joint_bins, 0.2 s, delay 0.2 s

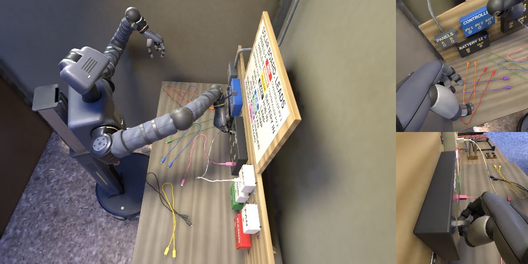R joints 107 3 -127 57 -92 107 4, 659 -201 192, 49 -38 -78, -61 -79 0, 0, tips 9 43 120, 16 62 125, 7 46 63, -10 43 56, -22 42 51. L joints 67 70 -14 121 -78 102 -140, 385 286 364, -7 -25 -97, -96 27 0, 24, tips 15 -20 125, 16 -74 126, 6 -44 74, -10 -41 66, -21 -39 60. Torso joints 634. Base. Camera 253 -741 1116, 21 52 -83, 95 -31 5

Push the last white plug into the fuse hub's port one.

129 129 128 131 128 128 130 0 128 128 128 128 128 128 128 128 128 128 128 128 128 128 128 128 128 128 128 128 128 128 65 128 128 128 128 128 128 128 128 128 128 128 128 128 128 128 128 128 128 128
